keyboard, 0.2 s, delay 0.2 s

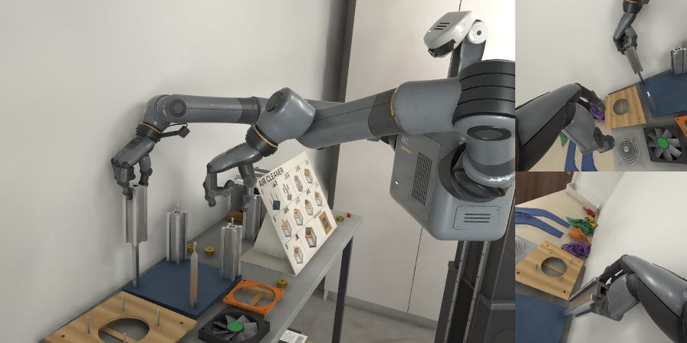R -283 417 1138, 0 100 0, -64 0 -76, 12, tips 17 25 123, 25 63 125, 6 45 63, -14 43 57. L -40 344 906, 0 100 1, 100 0 -9, 31, tips 17 -13 124, 26 -79 125, 6 -43 74, -13 -40 67. Base. Camera 697, 2 29 96, 100 -6 0

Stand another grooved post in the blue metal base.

R> f27 x12
